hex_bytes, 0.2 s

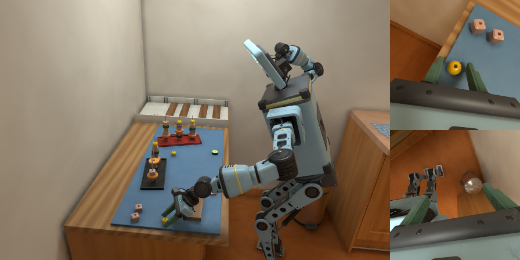R 555 566 1889, 0 100 0, 34 0 94, 110. L -97 844 892, -71 70 -11, -17 -2 99, 47. Base. Camera 1761, 1 45 89, 100 -2 0

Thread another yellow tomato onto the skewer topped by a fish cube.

8008008008008008000007DA7FE82D80080080092D800800800
